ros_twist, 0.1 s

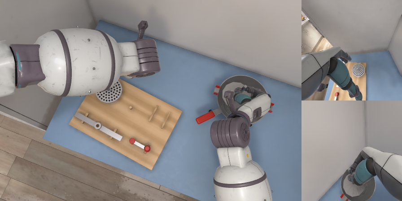R 897 -376 264, 56 34 -76, 51 -86 -1, 0, tips 21 43 153, 24 69 155, 9 55 79. L 768 23 289, 25 -7 -97, 46 -87 18, 119, tips 21 13 152, 30 -130 154, 6 -130 154. Base. Camera 505 -221 1156, 24 12 -96, 45 -89 0

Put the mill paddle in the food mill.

right_twist: {linear: {x: 0.043, y: -0.072, z: -0.122}, angular: {x: 0.00, y: 0.00, z: 0.00}}
right_gripper: {position: 0.001}
right_thumb: {thumb_x: 0.000, thumb_y: 0.000, thumb_z: 0.000}
right_index: {index_x: 0.000, index_y: 0.000, index_z: 0.000}
right_middle: {middle_x: 0.000, middle_y: 0.000, middle_z: 0.000}
left_twist: {linear: {x: 0.000, y: 0.000, z: 0.000}, angular: {x: 0.00, y: 0.00, z: 0.00}}
left_gripper: {position: 0.119}
left_thumb: {thumb_x: 0.000, thumb_y: 0.000, thumb_z: 0.000}
left_index: {index_x: 0.000, index_y: 0.000, index_z: 0.000}
left_middle: {middle_x: 0.000, middle_y: 0.000, middle_z: 0.000}
cmd_vel: {linear: {x: 0.000, y: 0.000}, angular: {z: 0.00}}
